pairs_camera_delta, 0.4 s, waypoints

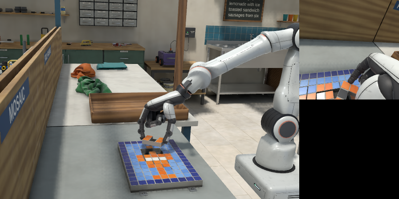R 17 141 1220, -16 98 -7, -93 -13 34, 47, tips 21 20 177, 22 112 178, 9 64 89, -14 61 79, -31 60 72. Base. Camera 549, 4 -96 -27

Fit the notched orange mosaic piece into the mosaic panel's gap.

position x=+0 y=-8 z=-3 rotation rx=-1.2 ry=+14.5 rz=+4.3 grip=-15 thumb thumb_x=+3 thumb_y=+31 thumb_z=-5 index index_x=+3 index_y=-29 index_z=-5 middle middle_x=+0 middle_y=+0 middle_z=+0 ring ring_x=+0 ring_y=+0 ring_z=+0 little little_x=+1 little_y=+0 little_z=+1
